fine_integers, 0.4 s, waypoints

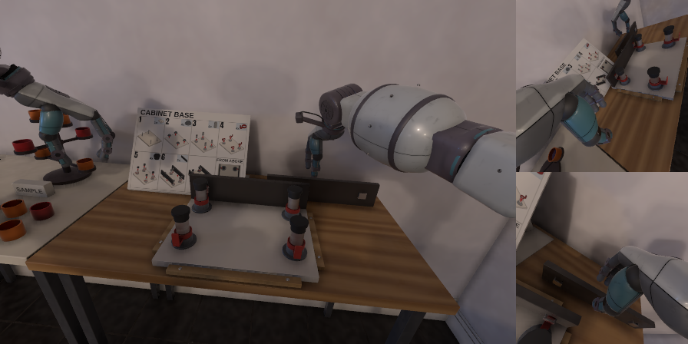R 1000 -38 134, 0 -1 -100, 96 30 0, 40, tips 22 28 153, 34 88 154, 9 88 155. L 608 455 215, 0 0 -100, -93 37 0, 52, tips 21 -22 153, 34 -94 155, 9 -94 155. Camera 282 -114 436, 85 32 -43, 38 -93 5
100036,-3827,13392,18583,25203,-128,3986,2168,2757,15342,3407,8781,15437,936,8785,15455,60817,45513,21537,17584,-26021,9,5215,2127,-2157,15313,3393,-9437,15476,905,-9387,15478

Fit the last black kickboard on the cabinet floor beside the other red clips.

102399,-7300,11970,18605,25204,-68,3989,2184,2732,15343,3405,8716,15435,933,8734,15451,60799,45474,21544,17573,-26020,8,5139,2159,-2224,15386,3392,-9441,15474,903,-9391,15474
